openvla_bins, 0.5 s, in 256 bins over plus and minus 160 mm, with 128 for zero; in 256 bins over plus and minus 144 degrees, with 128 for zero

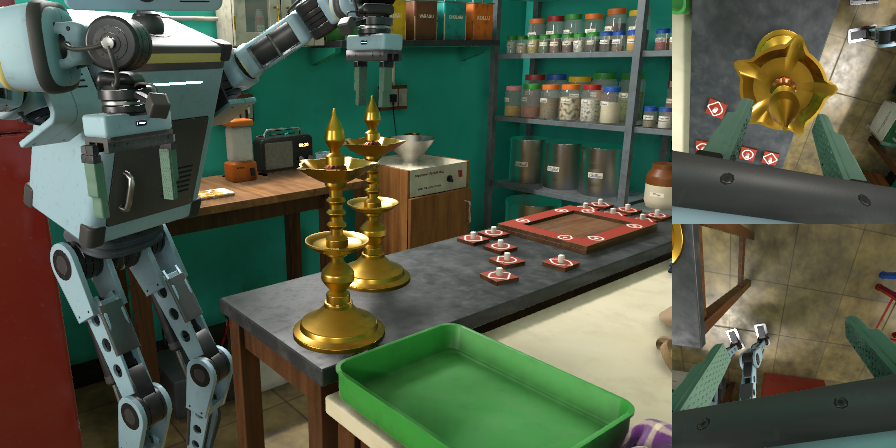R -277 -34 845, 3 96 26, -53 24 -82, 110. L 70 -240 1173, -1 97 25, -60 -20 77, 58. Base. Camera 449, -2 -96 -26

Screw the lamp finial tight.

128 128 128 128 128 128 255 128 131 131 129 89 116 134 128 128 128
